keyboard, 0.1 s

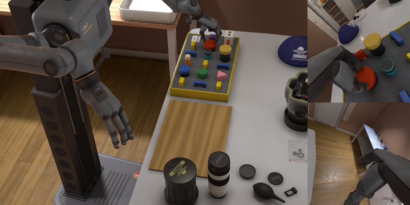R -176 917 884, -1 100 0, 64 1 -77, 96, tips 17 -13 122, 29 106 123, 6 107 125, -18 107 121. L 178 1411 1923, 0 100 0, -100 0 9, 35, tips 17 -19 124, 26 -71 125, 6 -71 125, -13 -40 66. Base. Camera 1517, -5 69 72, 100 7 0

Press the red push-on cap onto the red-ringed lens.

L> x4 thumb 1 -4 -1 index 0 4 -1 middle 0 4 -1
